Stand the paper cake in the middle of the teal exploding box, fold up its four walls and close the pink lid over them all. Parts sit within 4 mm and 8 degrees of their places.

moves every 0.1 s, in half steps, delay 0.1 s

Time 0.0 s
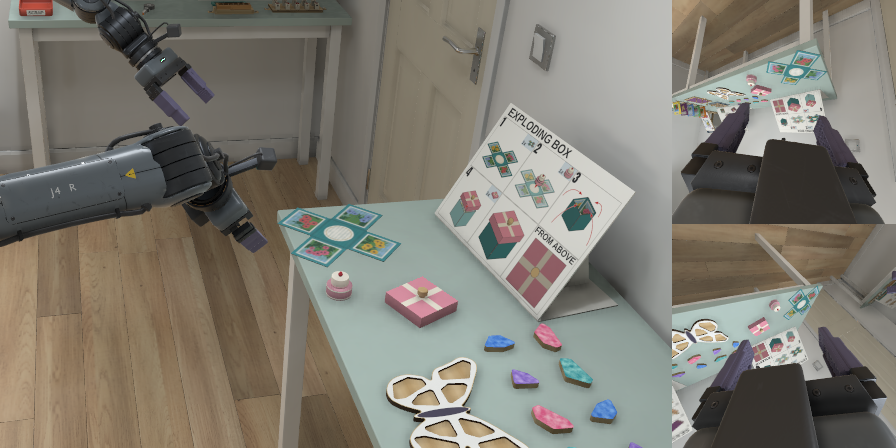C530 R476660528525571566440458568094e400615435 L442672654573565480536488593094e322597667

hold
R500506500 L500506500
R500520500e500518500 L500520500e500518500
R500536500e500536500 L500536500e500536500
R500544500e500544500 L500546500e500544500
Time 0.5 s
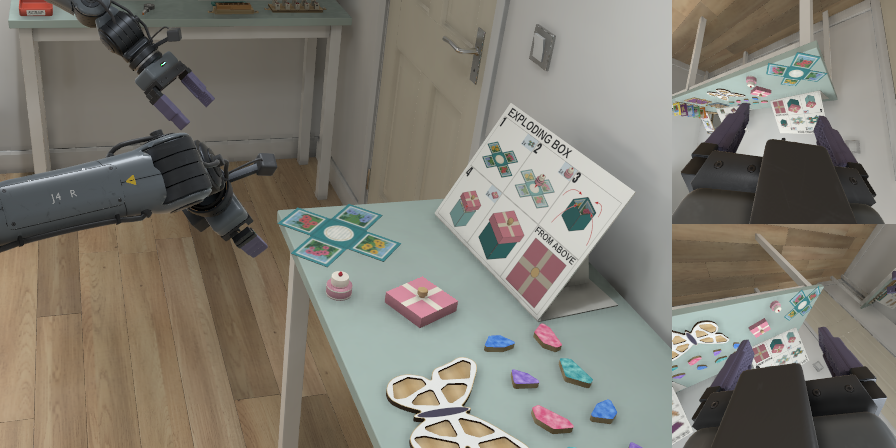C530 R476663528525571566440458568094e400616436 L442676654573565480536488593094e322599667

R500544500e499542501 L500546500e501544499
R500542500e500540500 L500540500e499540499
R500530500e503538497 L500528500e497534503
hold
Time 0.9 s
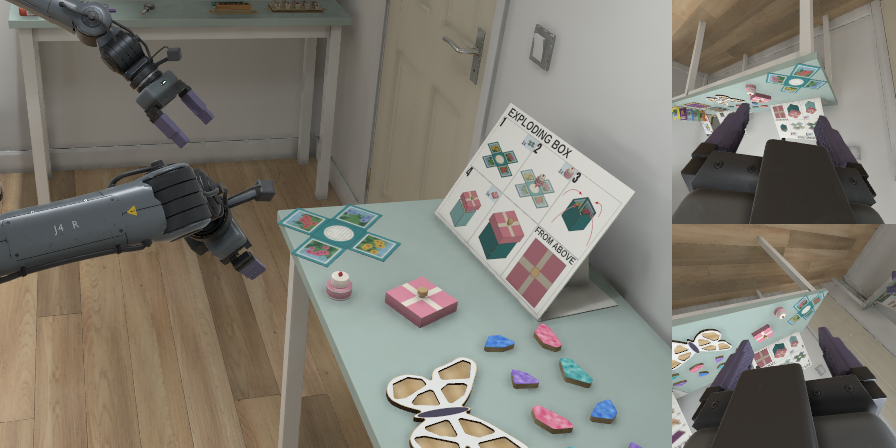C530 R476673528525571566440458568094e400626436 L442685654573565480535488593094e322608667

hold
hold
hold
hold
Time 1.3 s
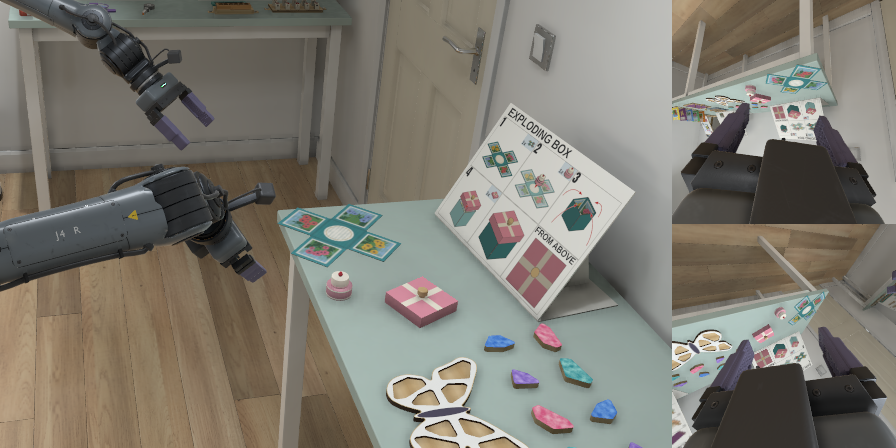C530 R476673528525571566440458568094e401628435 L442686654573565480535488593094e322610667

hold
L499500499499500501500
L500500494496498501500
L502500487491496502500
L502502479488494505500e508498503
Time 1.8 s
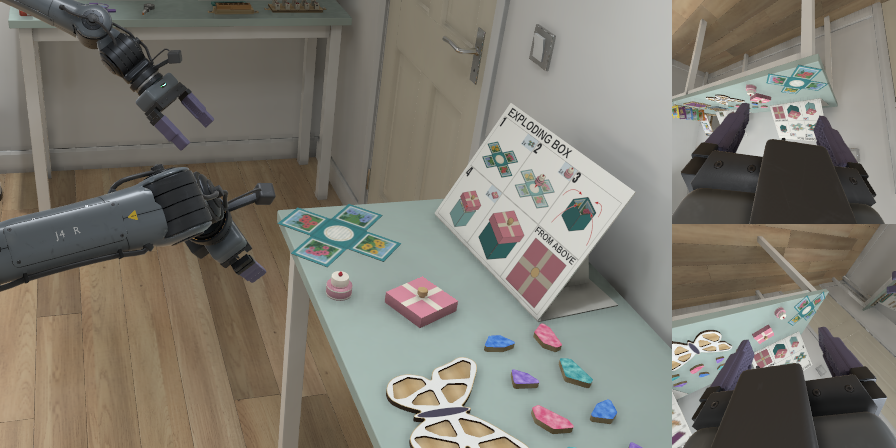C530 R476673528525571566440458568094e401628435 L442686653573565480535491593094e322610667

L503500473484492506500e511496506
L504498469478490509500e513498505
L502500463475488512500e513500505
L502498458474486513500e513498505
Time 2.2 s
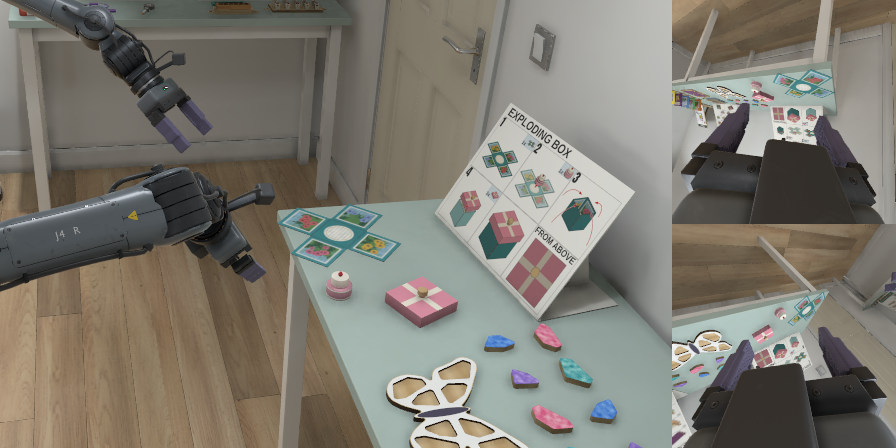C530 R476673528525571566440458568094e401628435 L443686647570567475528506596094e324610668

L499498452471486516500e515498505
L498498450468484518500e518498505
L496500449467480520500e518498505
L492498444466478523500e520496506
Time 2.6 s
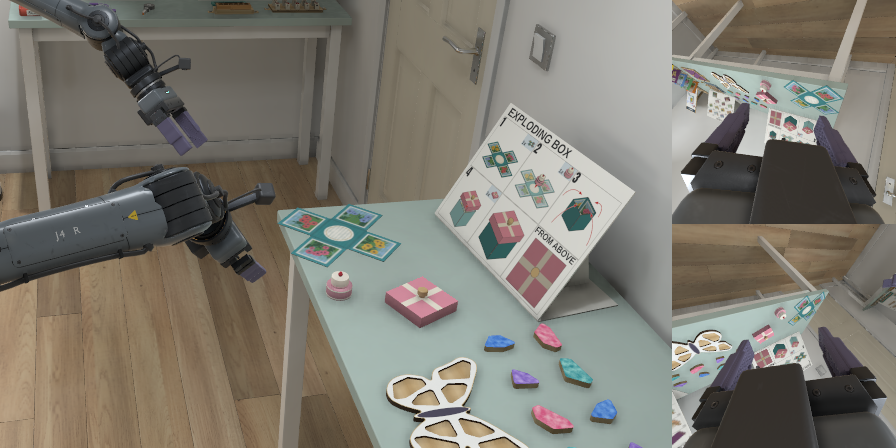C530 R476673528525571566440458568094e401628435 L443685636565568468514531594094e327610669

L490498444465478527500e521494508
L488498446465476530500e524494508
L482498445466474531500e522494507
L480498445467472533500e521492508
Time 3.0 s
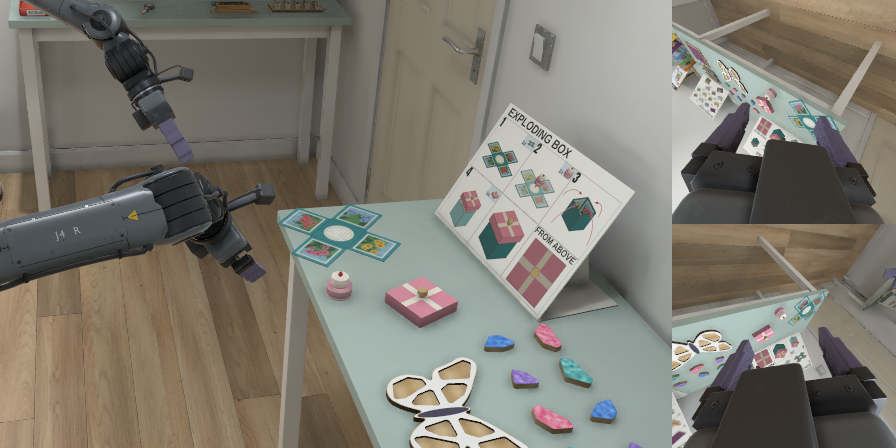C530 R476673528525571566440458568094e401628435 L440685624557572460488555582094e332609671

L477498448467472535500e524492508
L475500452469470537500e524492508
L471500453472468537500e521490508
L466500458473468538500e521488508
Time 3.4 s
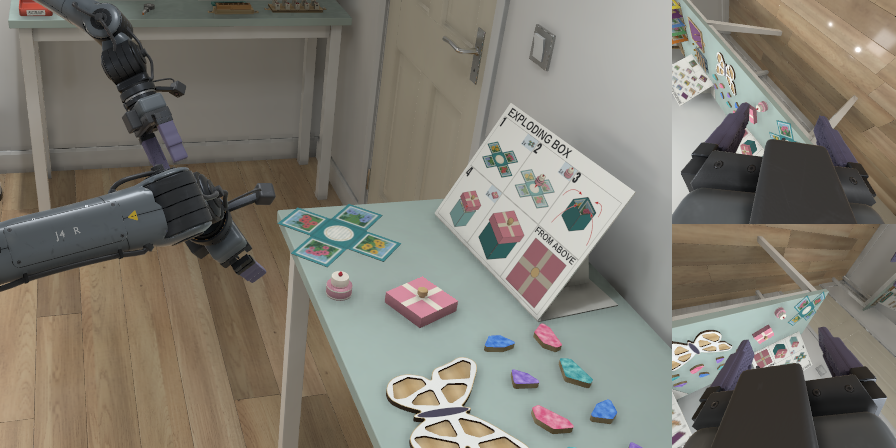C530 R476673528525571566440458568094e401628435 L435685612547575454455565561094e336607672

L466500463477468540500e521488508
L467500467480468540500e522490507
L466500469481466539500e520490506
L463502474486466538500e517488506
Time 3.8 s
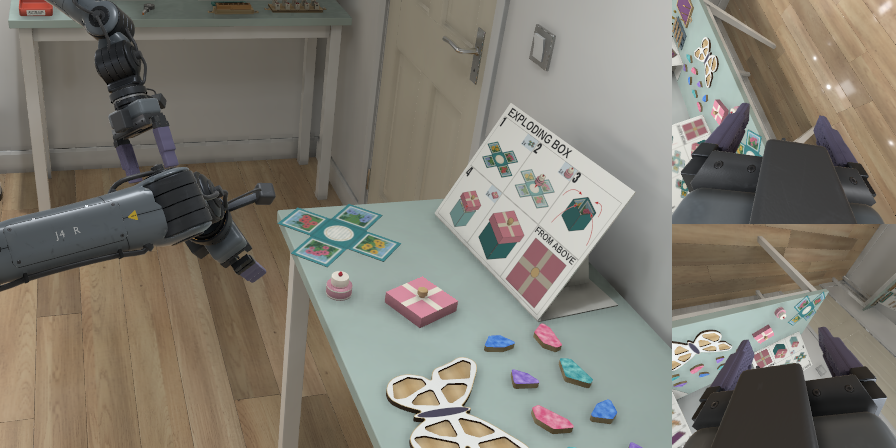C530 R476673528525571566440458568094e401628435 L427685604536580451424555534094e341605674

L463502480487468536500e517488506
L465500483489468535500e517488506
L467500484492470532500e515490505
L468502489493470531500e513490505
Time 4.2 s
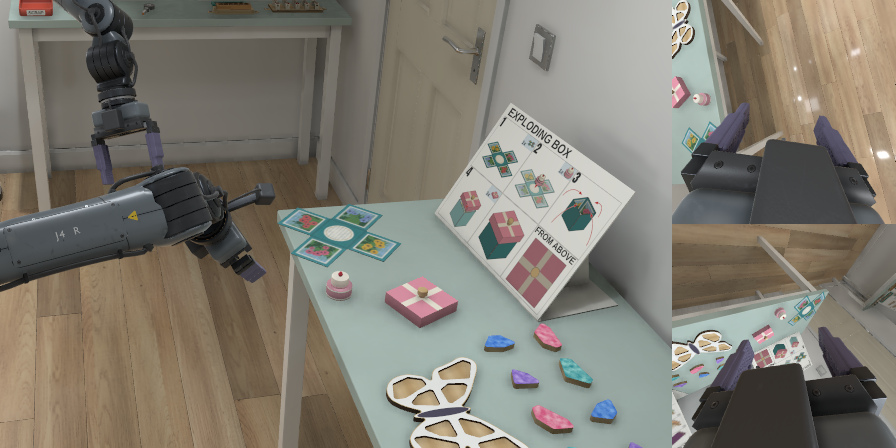C530 R476673528525571566440458568094e401628435 L419685600526584452406534508094e344602676

L468502492496472528500e513490505
L472500493496476525500e511490503
L476500495496478522500e508492503
L479502498499480520500e508494503
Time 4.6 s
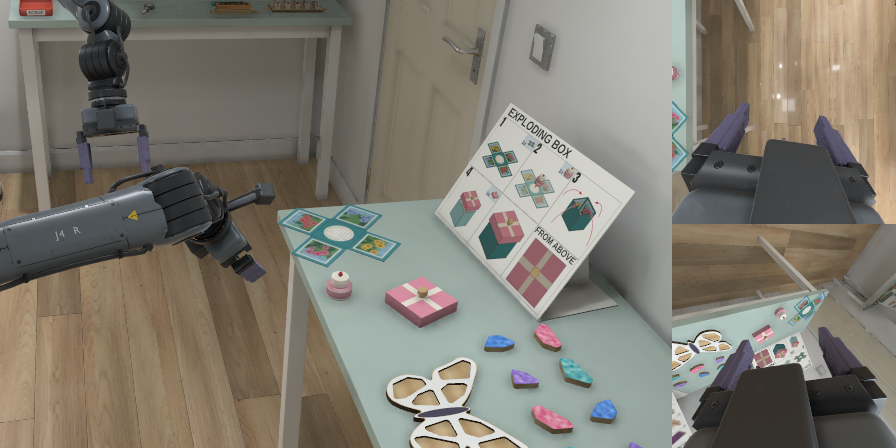C530 R476673528525571566440458568094e401628435 L413685598518586453402513487094e347600677

L480502499501482516500e507492505
L486500499500486511500e506492503
L489500500498490510500
L492500500500494508500
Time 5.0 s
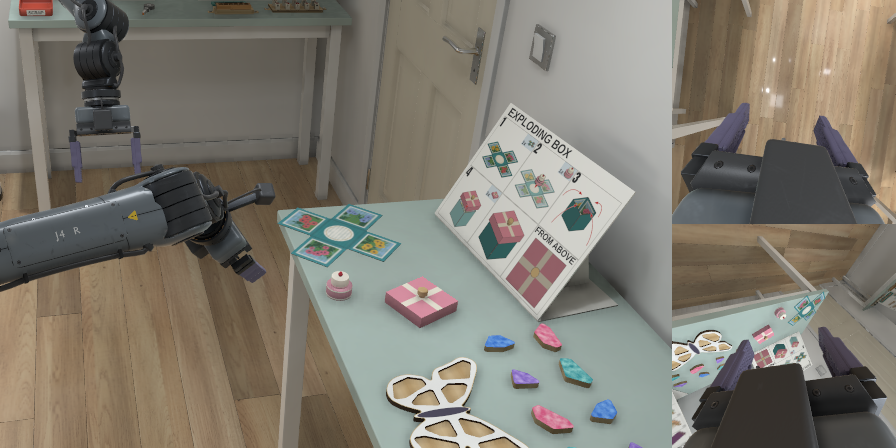C530 R476673528525571566440458568094e401628435 L409685597514588454403502475094e348598677

hold
L499500499500498500500
hold
L500500500
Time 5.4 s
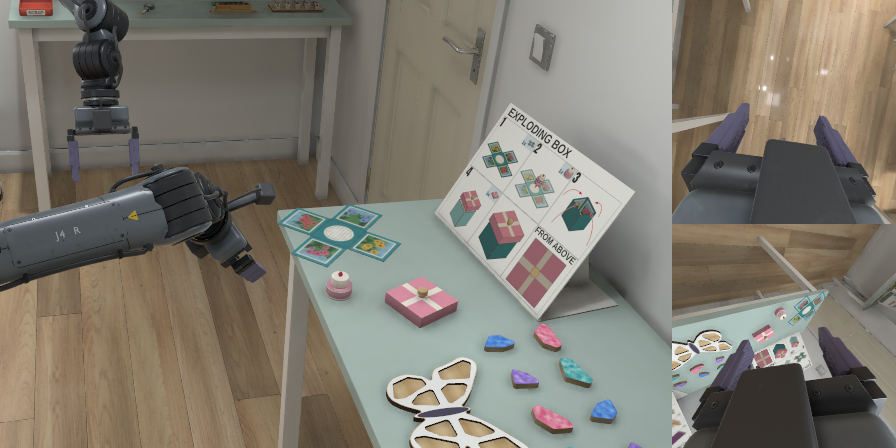C530 R476673528525571566440458568094e401628435 L408685597513588455404500472094e348598677

hold
hold
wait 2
R499504501500504503500
R494508503503510506500e497496494
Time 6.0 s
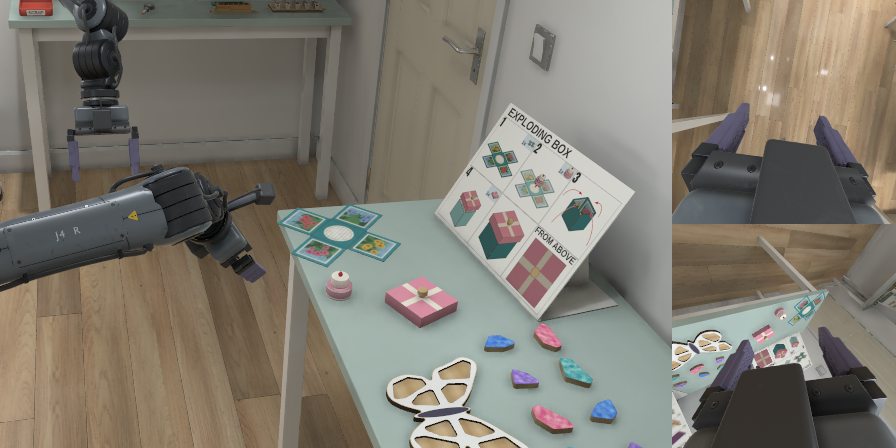C530 R476673528525571566440458568094e401628435 L408685597513588455404500472094e348598677

R491510505504516510500e495492488
R488514505505522514500e495492488
R484518506506528519500e494492484
R479522506509532522500e491490481
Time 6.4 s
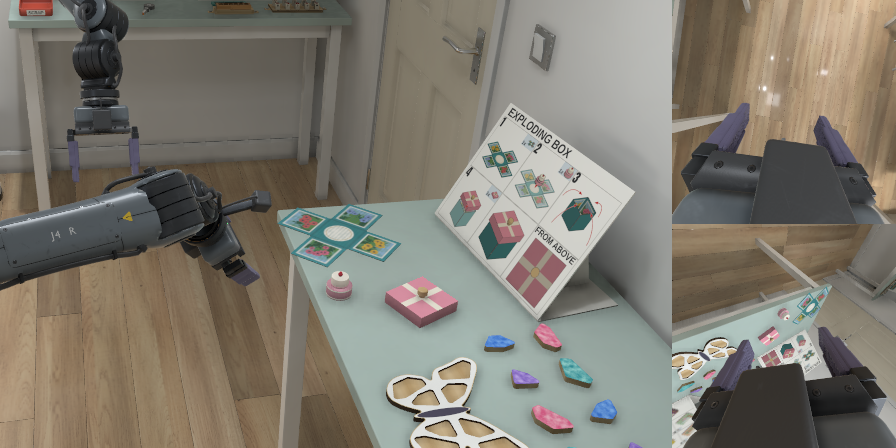C530 R474676529527571565452452573094e400627434 L408685597513588455404500472094e348598677

R473522506512536525500e490486480
R467526506513542529500e490484477
R460530504516548532500e488484475
R453530499518552535500e488480473
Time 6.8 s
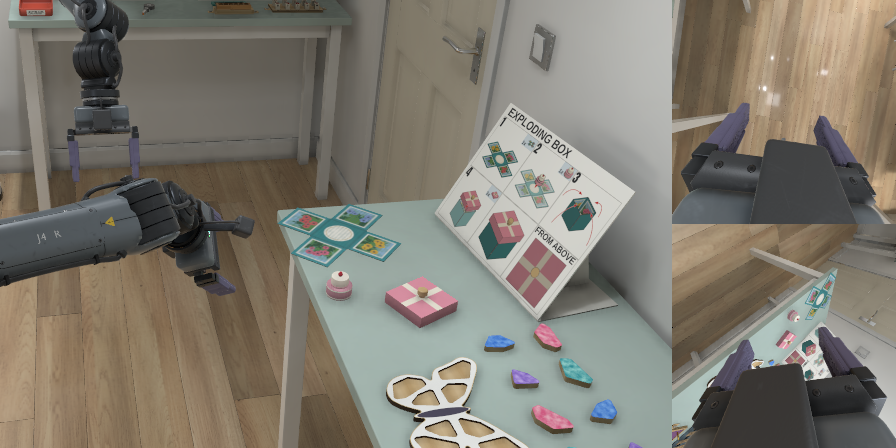C530 R469680530531572562479441578094e398624429 L408685597513588455404500472094e348598677

R448530494521554538500e487478471
R444530489521558541500e487476471
R437530485522562542500e488474473
R432530479524564543500e487472471
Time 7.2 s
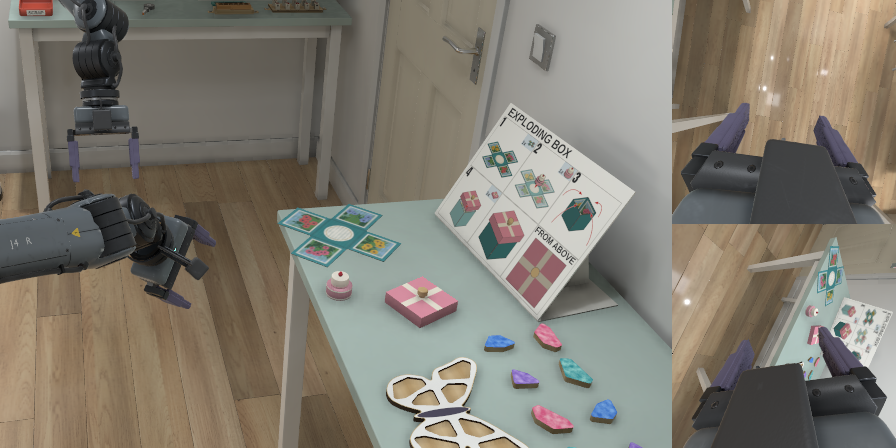C530 R457688529536573559535431564094e395620423 L408685597513588455404500472094e348598677

R429526473524566543500e488472473
R428524466524568543500e488472473
R428522460522568542500e490472474
R428518455521566541500e491470476
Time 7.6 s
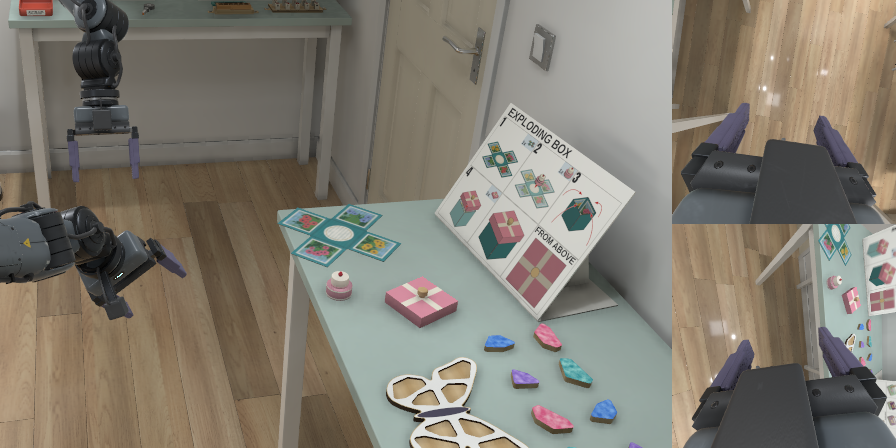C530 R441694523539575553579443522094e393613417 L408685597513588455404500472094e348598677

R431514452520566539500e492470477
R436512448520564536500e494472479
R438508448517562533500e495472480
R443506447513556529500e494474484
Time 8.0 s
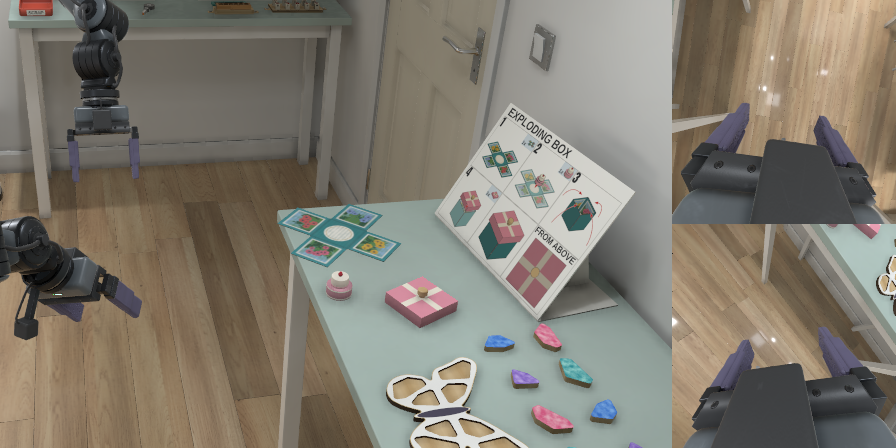C530 R426697512541580544591471470094e391607412 L408685597513588455404500472094e348598677

R451502453512552525500e493478487
R456502459509546522500e496484490
R463500463508538517500e499484490
R473500468507530513500e499486493
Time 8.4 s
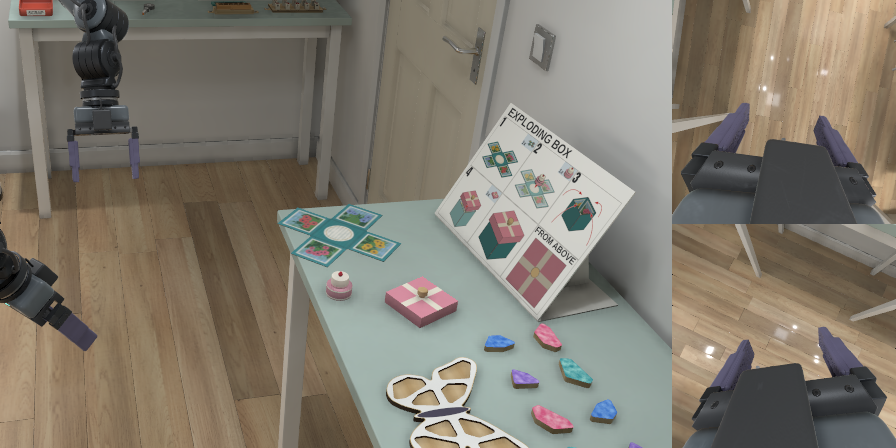C530 R414698501540585535575492434094e390601409 L408685597513588455404500472094e348598677

R481500477502522509500e497490494
R488498487501514504500
R493500495500506503500
hold
